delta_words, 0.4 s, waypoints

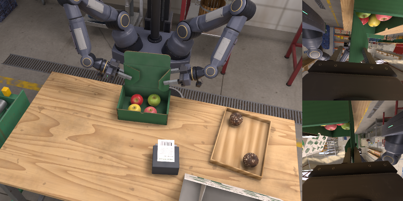R -88 1081 1055, 93 33 -17, 18 2 98, 8. L 101 1055 1026, -93 34 12, -13 1 -99, 63. Base. Camera 1246, 2 77 64, 100 -2 0

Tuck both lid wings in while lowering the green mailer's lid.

R near 1 tipleft 1 close 1 L left 12 away 5 tipaway 0 close 63 B500500500
